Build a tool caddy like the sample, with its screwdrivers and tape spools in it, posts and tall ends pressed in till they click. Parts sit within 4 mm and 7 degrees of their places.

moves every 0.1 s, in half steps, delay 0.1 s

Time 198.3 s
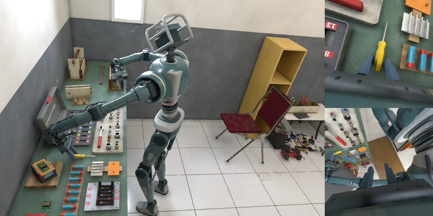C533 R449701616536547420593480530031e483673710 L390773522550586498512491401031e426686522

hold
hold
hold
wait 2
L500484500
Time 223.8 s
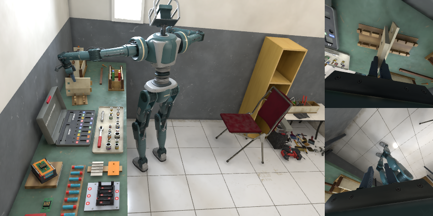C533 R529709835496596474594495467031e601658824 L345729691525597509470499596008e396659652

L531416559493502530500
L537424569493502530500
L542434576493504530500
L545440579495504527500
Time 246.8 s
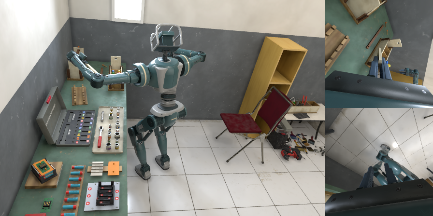C533 R537749806496596474594495468031e609697795 L364704716526556579561427531008e403695625

L549470524527528505500
L549470524527528505500
L549470524527528505500
L549472524525528506500
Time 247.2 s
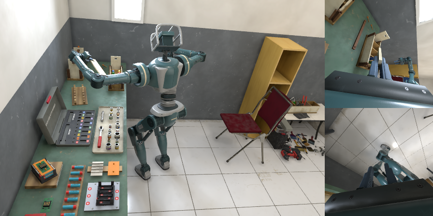C533 R537749806496596474594495468031e609697795 L374698721540541582568426504008e403695625

L549472522525528506500
L546474520525526506500
L535480516521520504500
L524486512515514503500
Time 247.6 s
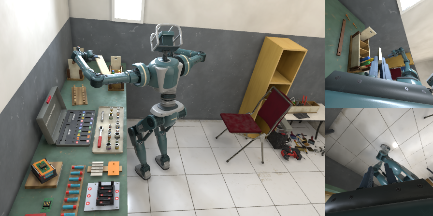C533 R537749806496596474594495468031e609697795 L384692726554528579569431477008e402695627

L519490507513512502500
L519490507511512502500
L518490509511512502500e492506512
L520488511513512502500
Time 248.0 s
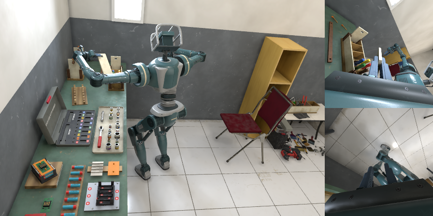C533 R537749806496596474594495468031e609698795 L388690727561523576568435465008e401695629

L522488510514514501500
L524488508515516503500
L526490510517518503500
L533484512521522504500
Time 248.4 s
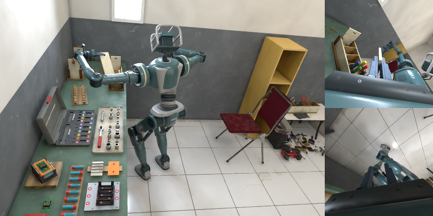C533 R537749806496596474594495468031e609698795 L393688730568516571565441452008e399699633

L539482513525526506500
L539480513527528505500
L537484512527526505500
L537486512527526505500e488532549
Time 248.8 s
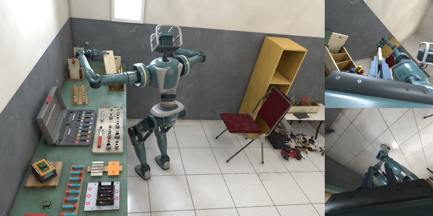C533 R537749806496596474594495468031e609698795 L400684732580507560556454431008e396706641

L536486510528528507500e490540559
L532488510528528507500e492544568
L528492509525528506500e497546572
L528492507525528506500e501544575
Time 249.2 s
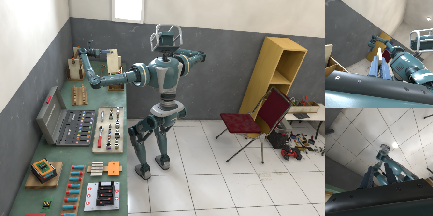C533 R537749806496596474594495468031e609697795 L407682734590501544542473414008e394714655

L525494506527528505500e506542576
L525496504527528505500e506530576
L523502504525526506500
L519514503519520505500
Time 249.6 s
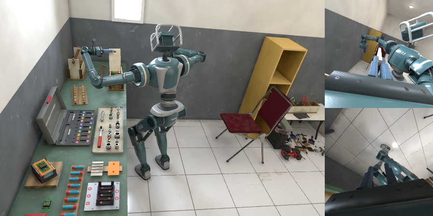C533 R537749806496596474594495468031e609697795 L412681735597499525524492403008e395721670

L513530502513512504500
L506546501506506501500
L502556500
L500560500
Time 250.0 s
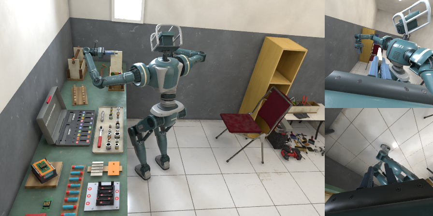C533 R537749806496596474594495468031e609697795 L415688736599499517517500401008e397726671

L500556500
L500548500
L500534500e502508489
L500518500
